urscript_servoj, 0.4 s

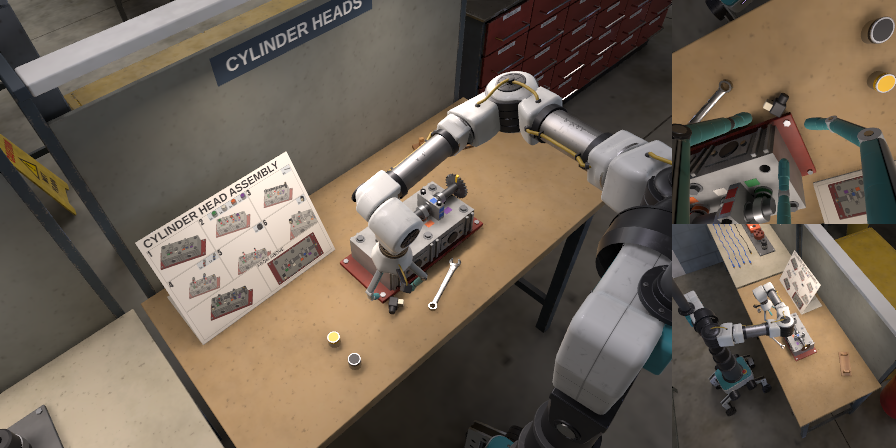R joints 85 27 -99 106 -111 86 -127, 469 -38 930, 21 -12 -97, 87 48 12, 73, tips 0 -53 199, 32 19 201, -33 19 201. Torso joints 440. Base. Camera 7 499 1952, 50 -44 -75, -74 -67 -10
servoj([1.4881, 0.4690, -1.7294, 1.8512, -1.9366, 1.4949, -2.2108])
rq_move(149)
set_thumb([0.000, -0.053, 0.199])
set_index([0.032, 0.019, 0.201])
set_middle([-0.033, 0.019, 0.201])
set_torso([0.440])
set_base([0.000, 0.000, 0.0000])

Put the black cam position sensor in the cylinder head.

rq_move(167)
set_thumb([0.000, -0.054, 0.199])
set_index([0.024, 0.014, 0.201])
set_middle([-0.023, 0.014, 0.202])
set_base([0.000, 0.000, 0.0001])
